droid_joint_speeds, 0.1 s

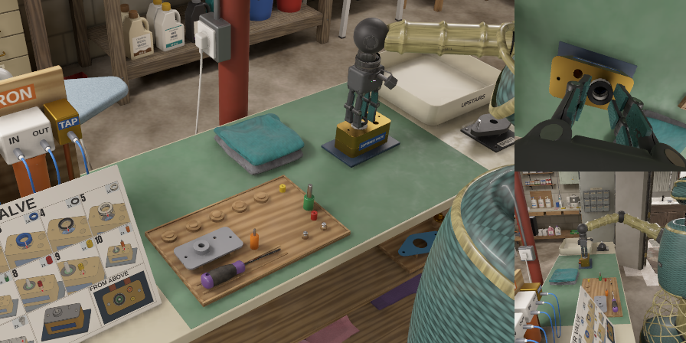R joints 111 60 71 104 100 87 -137, 727 -365 109, 0 -1 -100, 3 100 -1, 40. Torso joints 521. Base. Camera -243 816 1043, 61 -52 -60, -63 -77 3

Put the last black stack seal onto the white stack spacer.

[-0.02, 0.00, -0.01, 0.00, -0.01, -0.03, 0.00, 0.68, 0.000, 0.000, 0.000, 0.00]
